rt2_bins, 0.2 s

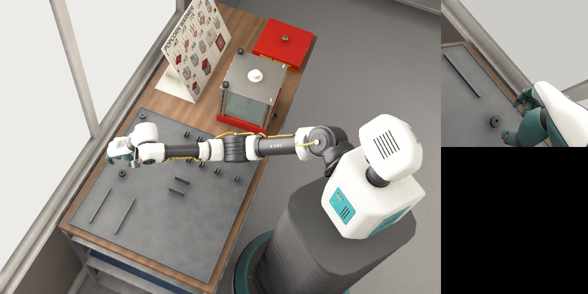R 568 -574 86, 0 0 -100, 84 -54 0, 28, tips 15 17 124, 15 77 125, 6 43 74, -10 40 66, -22 39 59. Base. Camera 726 259 1583, -30 -42 -86, -88 47 8

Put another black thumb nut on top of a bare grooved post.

0 130 132 121 127 128 134 179 128 128 128 128 128 128 128 128 128 128 128 128 128 128 128 128 128 128
